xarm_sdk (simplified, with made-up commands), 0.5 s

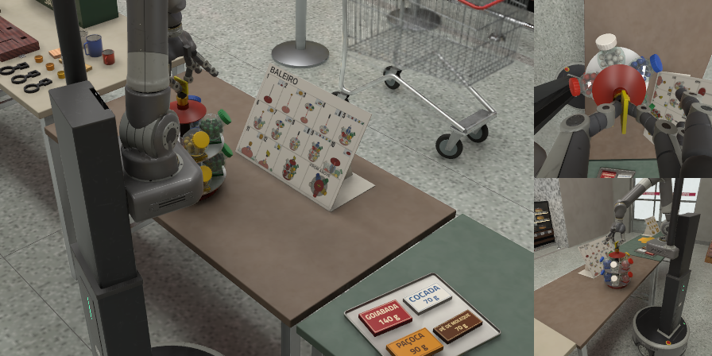R 288 362 367, 9 5 -99, 95 30 10, 0, tips 0 -12 174, 30 95 176, 0 10 177, -30 108 170. Base. Camera -460 -1587 1493, 38 72 -58, 88 -47 -1
arm.set_servo_cartesian([287.8, 362.1, 366.8, 174.3, -1.1, 107.6])
arm.set_gripper_position(0)
arm.move_thumb(0.0, -12.1, 174.3)
arm.move_index(30.3, 94.7, 176.1)
arm.move_middle(0.0, 10.1, 177.2)
arm.move_ring(-30.3, 108.3, 170.2)
base.move(0.0, 0.0, 0.0)

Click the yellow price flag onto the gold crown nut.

arm.set_servo_cartesian([289.7, 362.9, 370.1, 173.9, -1.1, 107.5])
arm.move_thumb(0.0, 2.4, 167.7)
arm.move_index(30.3, 94.4, 176.2)
arm.move_middle(0.0, -13.4, 165.3)
arm.move_ring(-30.3, 108.1, 170.4)
